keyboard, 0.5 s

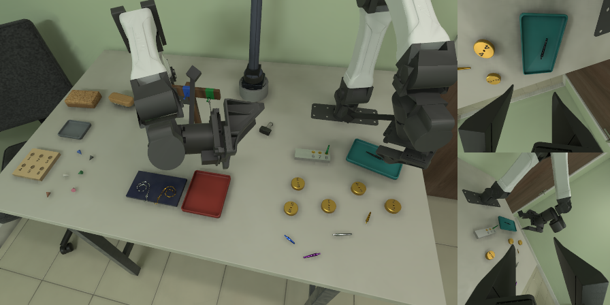R 16 409 402, 97 17 15, 21 -92 -33, 70. L 351 569 416, 42 91 -4, 63 -26 73, 70. Camera 671, -7 80 60, 100 8 0

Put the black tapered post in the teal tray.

L> a1 r5 s4
